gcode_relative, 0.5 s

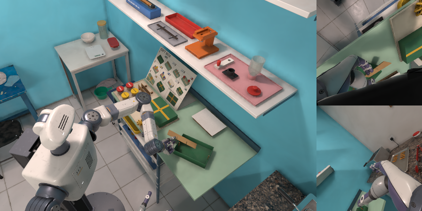R 500 -82 270, 50 86 3, 86 -50 8, 96, tips 15 -12 123, 21 106 124, 4 106 125, -13 107 122, -28 104 102. L 491 356 100, 58 80 -14, 13 9 99, 16, tips 15 -31 125, 24 -62 125, 7 -62 126, -10 -40 66, -21 -39 59. Camera 562 -422 1248, -14 66 -74, 98 22 1

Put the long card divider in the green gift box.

T2 G91 G1 X-19.5 Y20.9 Z-21.3 A6.7 B11.8 C-7.7 S15.6
